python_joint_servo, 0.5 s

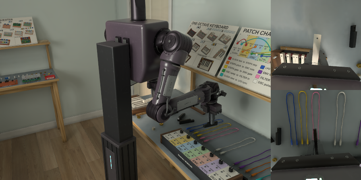R joints -23 -3 6 119 -12 -88 15, 357 -240 116, 13 -1 -99, -17 -99 -1, 10. L joints -5 -2 15 100 -22 -91 -8, 423 286 87, 5 1 -100, -25 -97 -2, 21. Torso joints 890. Base. Camera -737 -918 804, 59 72 -37, 76 -65 -4
right.servo_j([-0.408, -0.046, 0.102, 2.082, -0.203, -1.540, 0.264])
right.gripper.move(0.010)
left.servo_j([-0.095, -0.040, 0.259, 1.746, -0.378, -1.595, -0.138])
left.gripper.move(0.021)
torso.move(0.890)
base.move(0.000, 0.000, 0.000)

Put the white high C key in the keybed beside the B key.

right.servo_j([-0.403, -0.044, 0.101, 2.077, -0.202, -1.541, 0.266])
right.gripper.move(0.000)
left.servo_j([-0.364, -0.164, 0.383, 2.007, -0.438, -1.576, -0.231])
left.gripper.move(0.000)
